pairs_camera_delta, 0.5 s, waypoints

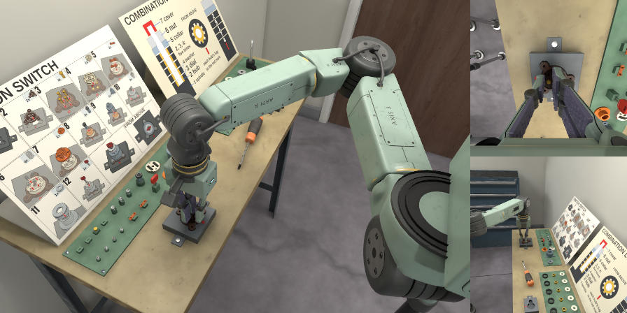R -85 117 724, -4 71 71, -91 -32 28, 12. Base. Camera 1457, 4 -71 -71

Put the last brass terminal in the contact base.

position x=-22 y=-17 z=-21 grip=+3 | base forward=+0 left=+0 turn_left=+0.0
